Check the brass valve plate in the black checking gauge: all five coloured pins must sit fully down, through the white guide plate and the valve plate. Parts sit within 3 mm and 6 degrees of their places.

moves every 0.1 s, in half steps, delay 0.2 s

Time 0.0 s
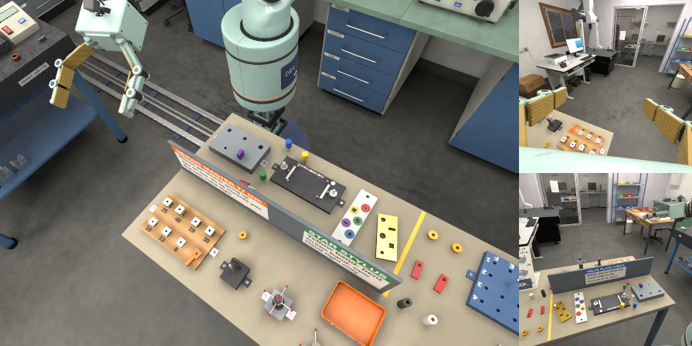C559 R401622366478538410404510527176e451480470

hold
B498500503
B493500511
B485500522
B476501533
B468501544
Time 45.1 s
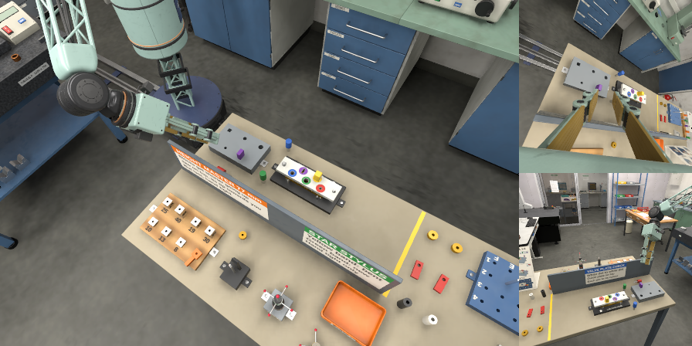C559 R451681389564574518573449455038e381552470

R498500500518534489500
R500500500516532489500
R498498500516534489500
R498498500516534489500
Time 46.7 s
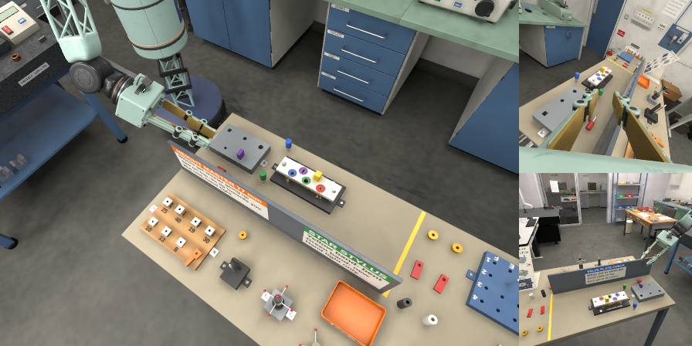C559 R450680389582549470479478405038e373539477

R498512500516534489500
R496520500516532491500
R498536500512524493500
R500552500508514496500
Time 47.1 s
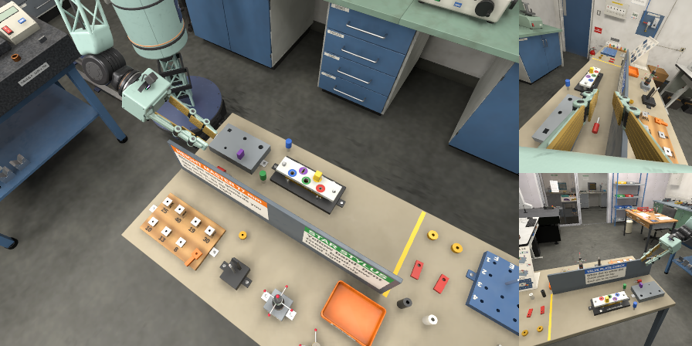C559 R449682390576546455452494413038e378537479

R500560500
R500560500500502500500
R500562500
R500562498
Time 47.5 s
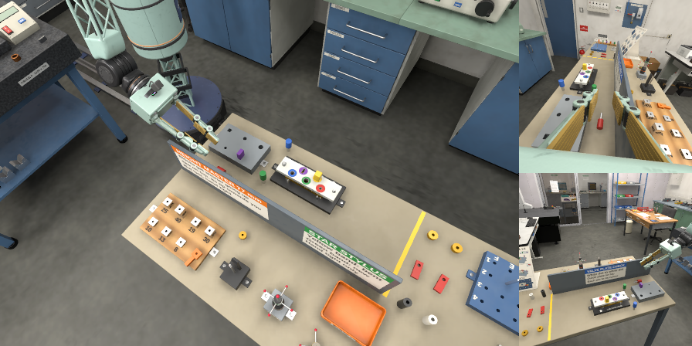C559 R449692390573547451444500417038e380545475

R500552500
R498538500
R500522502
R500508500
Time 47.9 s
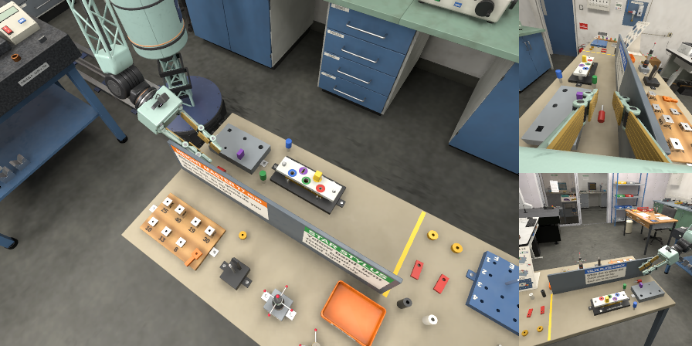C559 R449703389573547451444500417038e381552470

hold
hold
R500514502502500502500
R502530504
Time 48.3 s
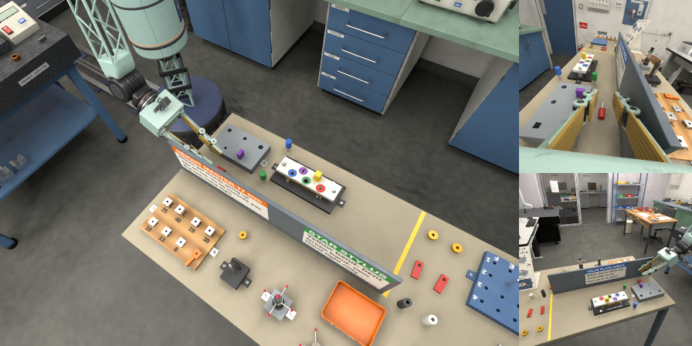C559 R449706389573547450444500417038e381555469

R502546504
R502552502
R500552500
R500552500
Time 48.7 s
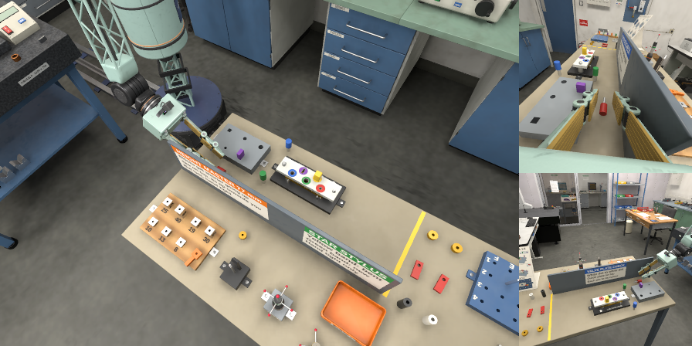C559 R449713390573548451444500417038e382558467

R498542498
R498530500500500502472
R500516500
hold
